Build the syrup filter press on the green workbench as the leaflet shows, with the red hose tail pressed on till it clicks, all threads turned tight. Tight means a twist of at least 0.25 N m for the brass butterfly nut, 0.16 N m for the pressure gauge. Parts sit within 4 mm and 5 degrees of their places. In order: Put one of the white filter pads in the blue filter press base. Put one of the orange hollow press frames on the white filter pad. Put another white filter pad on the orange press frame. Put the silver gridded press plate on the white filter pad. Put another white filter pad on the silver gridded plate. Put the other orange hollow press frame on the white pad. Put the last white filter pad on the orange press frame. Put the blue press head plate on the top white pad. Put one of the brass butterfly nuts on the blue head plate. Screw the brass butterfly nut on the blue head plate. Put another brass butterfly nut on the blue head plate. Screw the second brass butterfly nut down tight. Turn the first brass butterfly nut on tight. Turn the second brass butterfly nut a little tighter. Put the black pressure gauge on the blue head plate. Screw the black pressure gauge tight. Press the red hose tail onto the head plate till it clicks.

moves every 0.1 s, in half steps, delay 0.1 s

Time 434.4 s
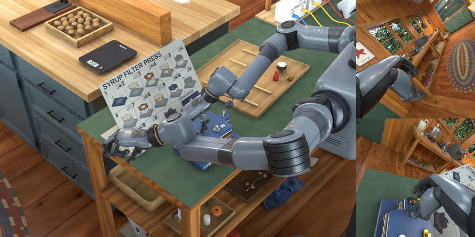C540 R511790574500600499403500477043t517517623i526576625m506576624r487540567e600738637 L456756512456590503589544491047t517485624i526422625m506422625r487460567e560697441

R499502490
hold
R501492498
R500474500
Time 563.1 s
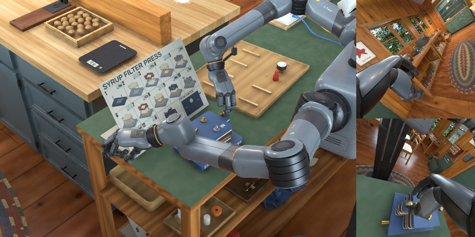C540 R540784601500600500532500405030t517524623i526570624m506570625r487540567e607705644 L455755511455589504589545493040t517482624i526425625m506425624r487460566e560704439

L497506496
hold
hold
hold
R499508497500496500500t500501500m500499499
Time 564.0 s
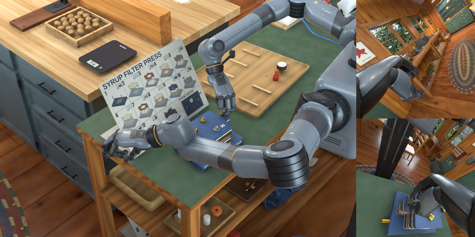C540 R540788601500600500539500408023t517528623i525568624m506567624r487540566e605709643 L455756511455589504589545492040t517482624i526425625m506425624r487460566e560703439

R499518497502492501500t500502500i500499500m500499500r500500501
Rt501507498i500496499m500496499r500500499e502510505
Rt500490503i500504502m500504502r500500502
R500502496500500500500t500490502i500503501
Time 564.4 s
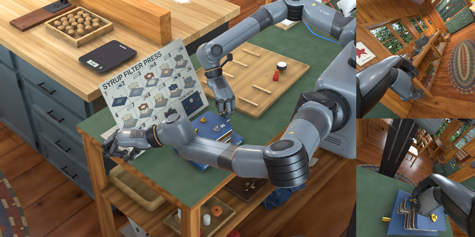C540 R540790601500600500542500409017t517531623i525565624m506564624r487540566e604709642 L455756511455589504589545493040t517482624i526425625m506425624r487460566e559703439

Rt500489502
R500500496t500497500i500501500
Rt502514499m500492499
Rt502514500
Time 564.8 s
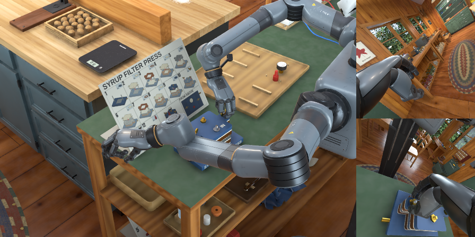C540 R540791601500600500542500409023t517527624i525567625m506565625r487540567e603710642 L455756511455589504589545492040t517482624i526425625m506425624r487460566e559703439

Rt502514499m500491498
Rt503516497m500491497
Rt503519495m500491497
Rt504522494m500491497
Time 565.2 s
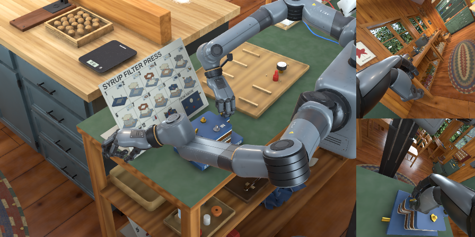C540 R540790602500600500542500409013t519535625i525567625m506561625r487540567e603710642 L455756511455589504589545492040t517482624i526425625m506425624r487460566e559703439

Rt504523492
Rt504523492
Rt504523492
hold
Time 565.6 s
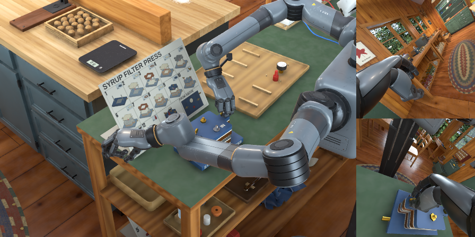C540 R540790602500600500542500409010t520538625i525567625m506562625r487540567e603709642 L455756511455589504589545492040t517482624i526425625m506425624r487460566e559703439

hold
R505504491500516500500
R505504491500532500500e528496524
R506504490500536500500
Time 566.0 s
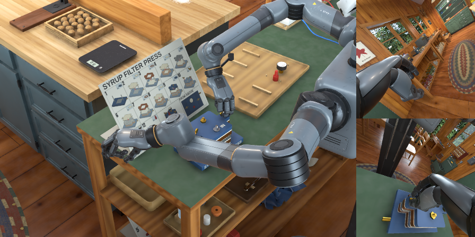C540 R540790602499600500531500405010t521538625i525567625m506562626r487540567e606708644 L455756511455589504589545492040t517482624i526425625m506425624r487460566e559703439

R506504490499536497500
R504504489499538497500
R504504489500538500500e533492523
R504504489500538500500e532488520
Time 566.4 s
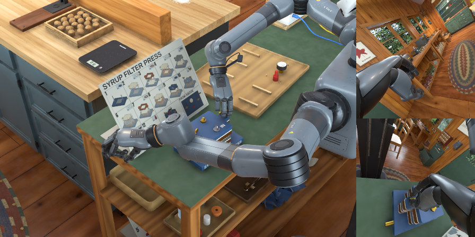C540 R540790602500600500501500400010t520538625i525567625m506563626r487540567e611704647 L455756512455589504589545492040t517482624i526425625m506425624r487460566e560703439

R502504488500538500500e531490519
R502504488500536500500e531488517
R502504488500538500500
R501504487498538499500 L498504495
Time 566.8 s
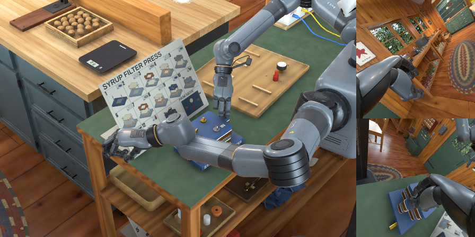C540 R540790602499600500477500403010t520538625i525567625m506563626r487540567e615699648 L455756512455589504589545492040t517482624i526425625m506425624r487460566e559703439

R500504488498534499500
R500504488500522500500
hold
hold
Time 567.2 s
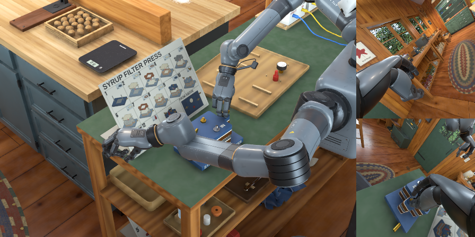C540 R540790601499600500462500408011t519538625i525567625m506563626r487540567e616695648 L455755512455589504589545492040t517482624i526425625m506425624r487460566e559703439

R500504488501516498500
R498504487501532498500e513482501
R498504487500536500500e510474494
R498504487500536500500e510476494
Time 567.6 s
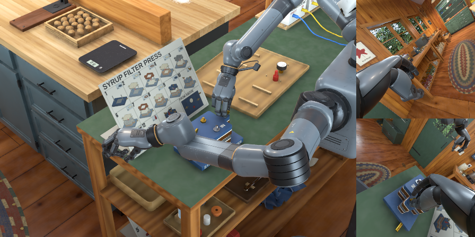C540 R540790601500600500446500416011t519538625i525567625m506563626r487540567e616688644 L455755512455589504589546492040t517482624i526425625m506425624r487460566e559703439

R496504486500536500500e510478494
R496504486500536500500
R496504486500536500500
R493504487500534500500
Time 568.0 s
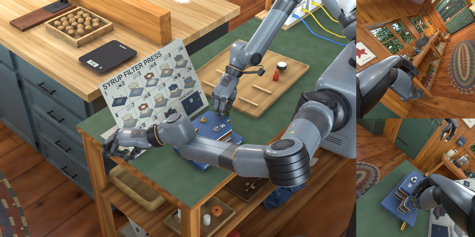C540 R540790601500600500424500435012t517537625i525567625m506564626r487540567e613677633 L455755511455589504589546492040t517482624i526425625m506425624r487460566e559703439

R495504488500522500500t503506496
Rt503505497
Rt503506496
Rt505514494
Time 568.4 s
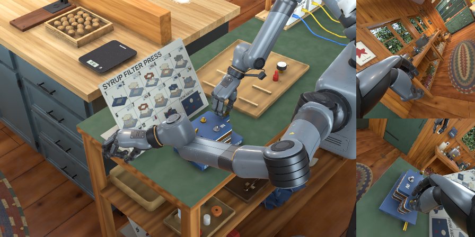C540 R540790600500600499421500439015t517532624i525567625m506561625r487540567e611673627 L455756511455589504589545493040t517482624i526425625m506425624r487460566e560703439

R499502493502504501500t506522492
R499502493500518500500t506524492
R498502492500532500500
R495502493501536498500
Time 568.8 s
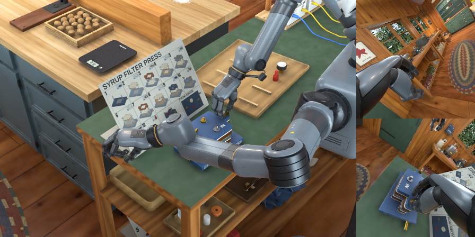C540 R540791600500600500412500452014t516535624i525567625m506564626r487540567e608669618 L455755511455589504589546493040t517482624i526425625m506425624r487460566e560703439

R495500493501538498500
R494500494500540500500e486490439
R493502496502536501500e488496448
R495500497502526501500
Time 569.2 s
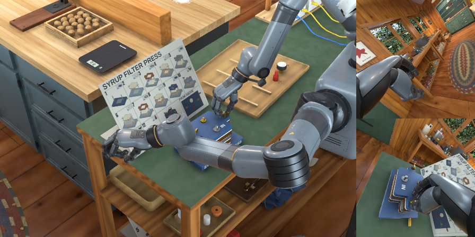C540 R540791599500600500404500473015t514534624i525567625m506564626r487540567e604665598 L455756511455589504589545493040t517482624i526425625m506425624r487460566e559703439

hold
hold
hold
hold
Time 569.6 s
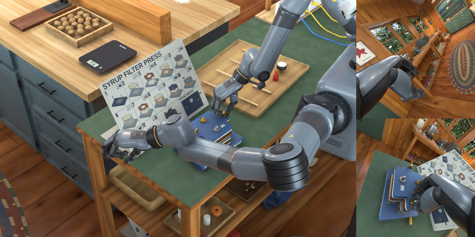C540 R540790599500600500403500477015t513534624i525567625m506564626r487540567e604665597 L455756511455589504589545492040t517482624i526425625m506425624r487460566e558703439

hold
Rt507517495m500491497
Rt502506499m500497499
Rt500499500i500501500m500501500
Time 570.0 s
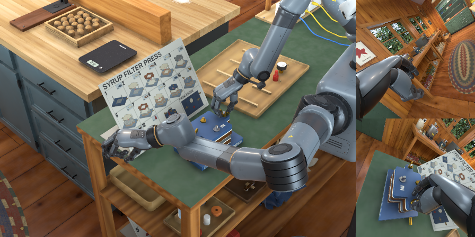C540 R540790599500600500403500477017t513533624i525567625m506564626r487540567e604665598 L455756511455589504589545493040t517482624i526425625m506425624r487460566e558703440

Rt500499500i500502500
Rt501499499i500503500m500503500
Rt501499499i500503500m500503500
Rt502495499i501506500m500506499
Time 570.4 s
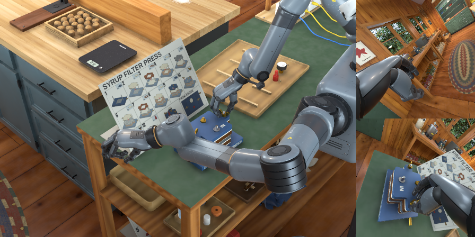C540 R539790599500600500402500478022t512530624i526570625m506567626r487540567e604666598 L455756511455589504589545493040t517482624i526425625m506425624r487460566e557703440

Rt503487499i501510500m500509499
Rt505480499i501514500m500512499
Rt503482500i501515500m500513499
Rt501490500i501510500
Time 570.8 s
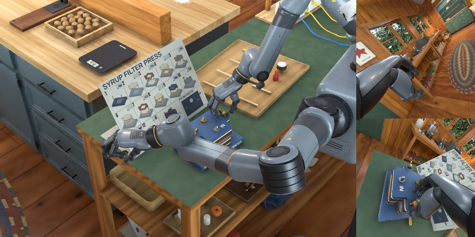C540 R539790599500600500402500479053t517513623i527584625m506579625r487540567e604666599 L455756511455589504589545493040t517482624i526425625m506425624r487460566e556703441

Ri500503500
R500500500i500498500
R500484500i500496500
R503466502500498500500e529472498
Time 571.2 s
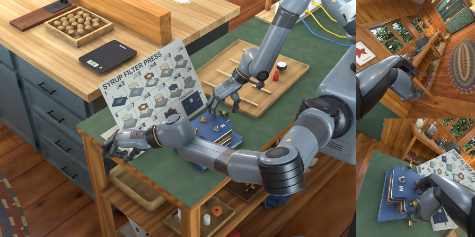C540 R539788599500600500402500478059t517509623i527585625m506584624r487540567e605665600 L454756511455589504589545493040t517482624i526425625m506425624r487460566e556703441

R520448518500492500500i500498500e552460522
R535438536500486500500
R544440545500482500500
R545446548498482499500
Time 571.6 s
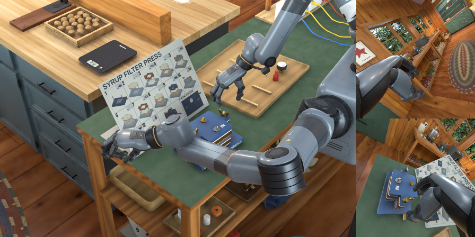C540 R547774607499600500405500468059t517509623i527584625m506584624r487540567e620657613 L455756511455589504589545493040t517482624i526425625m506425624r487460566e556703441

R535462540498486499500
R522476526501490498500
R510488508
hold
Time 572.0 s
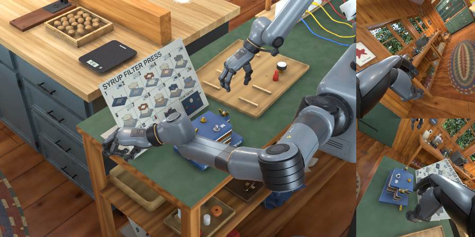C540 R551770615500600500407500462059t517509623i527584625m506584624r487540567e634658627 L455755514455589503589545492040t517482624i526425625m506425624r487460566e557703440

hold
hold
hold
R500498479500498500500
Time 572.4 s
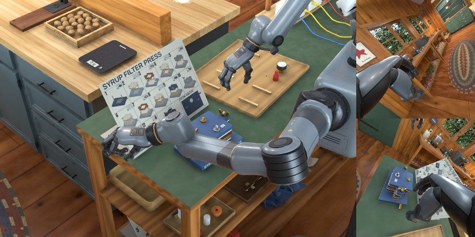C540 R551769613500600501407501462059t517509623i527584625m506584624r487540567e633655622 L455756510455589504589545493040t517482624i526425625m506425624r487460566e559703439

R496504491497496501500 L500504496
R491510504 L500502509
R489512512495496502500
R486514517492494502500e523554579
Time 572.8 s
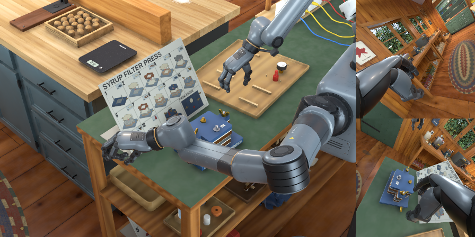C540 R549770612500600498409499459059t517509623i527584625m506584624r487540567e634660630 L455756509455589504589545493040t517482624i526425625m506425624r487460566e558703440

R485514526490494501500e521558573
R486512533490494501500e525560571
R488512546492496502500
R492514560493496505500
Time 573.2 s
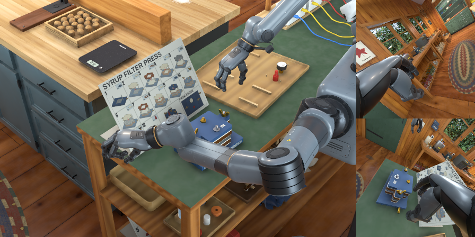C540 R546772619499600493410496456059t517509623i527584625m506584624r487540567e638673645 L455756511455589504589545493040t517482624i526425625m506425624r487460566e556703441

R500516571493498505500
R511518584495500504500
R526520594495502504500
R542522601498504503500
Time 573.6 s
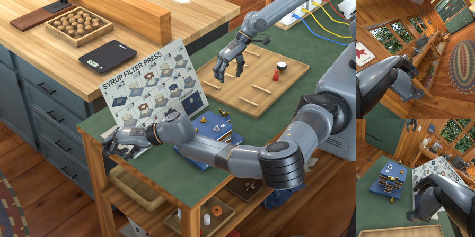C540 R549778645495599487410490457059t517509623i527584625m506584624r487540567e648688656 L455755514455589503589545492040t517482624i526425625m506425624r487460566e558703440

R563522606501506503500 L500504475
R580520606504508500500e576568519
R597522613507508499500e572560510
R611528621506508497500e565548502
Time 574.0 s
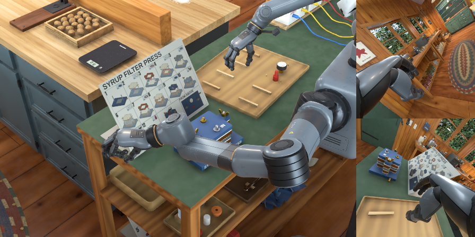C540 R564782668493599490409490461059t517509623i527584625m506584624r487540567e666700659 L455756510455589504589545493040t517482624i526425625m506425624r487460566e560703439

R620528617505508496500e557540497
R623522605507508495500e545526493
R620512585508506493500e534518492
R610502561508504493500e524516495
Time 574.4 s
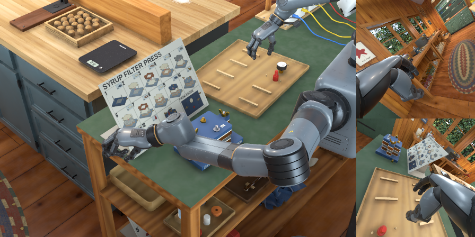C540 R594787695496600495406495465059t517509623i527584625m506584624r487540567e682704655 L455756512455589503589545492040t517482624i526425625m506425624r487460566e559703439

R597498544508504493500
R580498537506502494500
R557500529503500495500
R534500517502502497500
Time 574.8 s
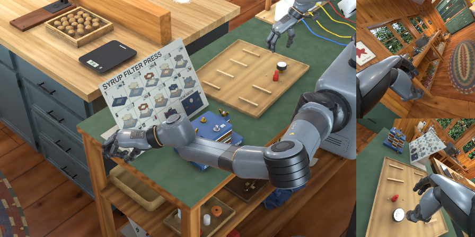C540 R610787703499600499406499467059t517509623i527584625m506584624r487540567e689703652 L455756511455589504589545492040t517482624i526425625m506425624r487460566e560703439

R514498503
R503498495501500498500
hold
hold
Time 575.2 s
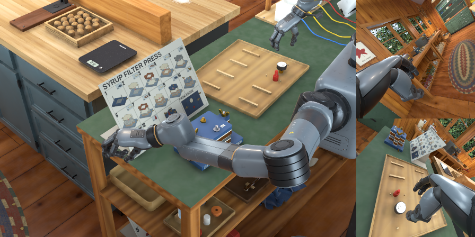C540 R610786704500600500406500467059t517509623i527584625m506584624r487540567e689703651 L455756511455589504589545493040t517482624i526425625m506425624r487460566e560703439

R500514496
R502532497
R501548494
R501556494
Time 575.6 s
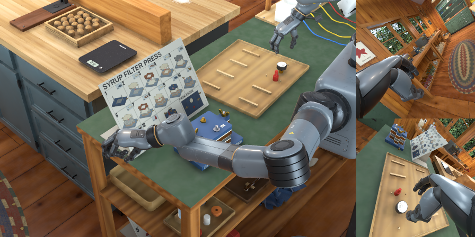C540 R610794704500600499406500467059t517509623i527584625m506584624r487540567e687704653 L455756511455589504589545492040t517482624i526425625m506425624r487460566e560703439

R501548494503500499500
R501530494
R501514494
hold
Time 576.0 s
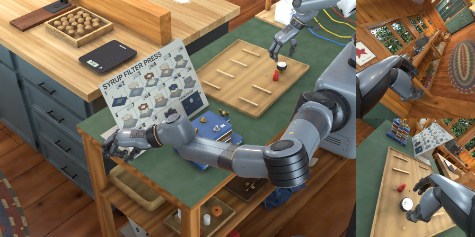C540 R610801704500600500406500467059t517509623i527584625m506584624r487540567e685706655 L455756511455589504589545492040t517482624i526425625m506425624r487460566e560703439

hold
hold
R500512496
R500526496
R501536494
